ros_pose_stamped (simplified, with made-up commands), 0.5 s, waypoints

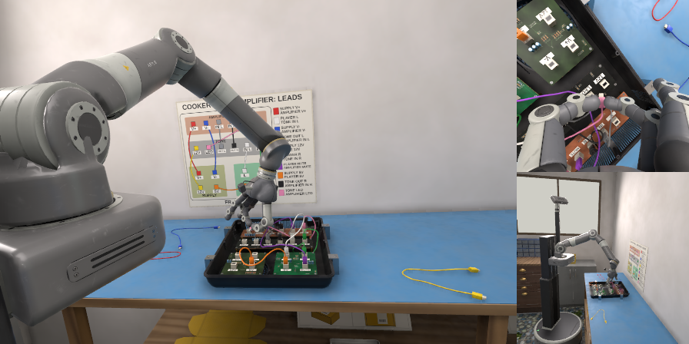R 624 64 78, -18 30 -94, 37 90 22, 5, tips 0 -17 159, 30 94 176, 0 11 161, -30 101 174. Base. Camera -128 -424 437, 85 50 -19, 49 -87 -8
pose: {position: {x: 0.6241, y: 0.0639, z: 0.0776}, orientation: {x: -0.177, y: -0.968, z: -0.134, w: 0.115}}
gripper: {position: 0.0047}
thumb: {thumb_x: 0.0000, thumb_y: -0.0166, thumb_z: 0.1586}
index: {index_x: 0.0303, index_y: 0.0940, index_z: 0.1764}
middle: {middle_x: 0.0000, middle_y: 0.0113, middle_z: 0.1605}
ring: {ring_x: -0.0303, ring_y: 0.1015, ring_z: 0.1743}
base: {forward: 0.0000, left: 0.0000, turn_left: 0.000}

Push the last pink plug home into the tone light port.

pose: {position: {x: 0.6116, y: 0.0830, z: 0.0561}, orientation: {x: -0.174, y: -0.972, z: -0.132, w: 0.086}}
gripper: {position: 0.0005}
thumb: {thumb_x: 0.0000, thumb_y: -0.0098, thumb_z: 0.1547}
index: {index_x: 0.0303, index_y: 0.0941, index_z: 0.1763}
middle: {middle_x: 0.0000, middle_y: 0.0014, middle_z: 0.1551}
ring: {ring_x: -0.0303, ring_y: 0.1075, ring_z: 0.1700}
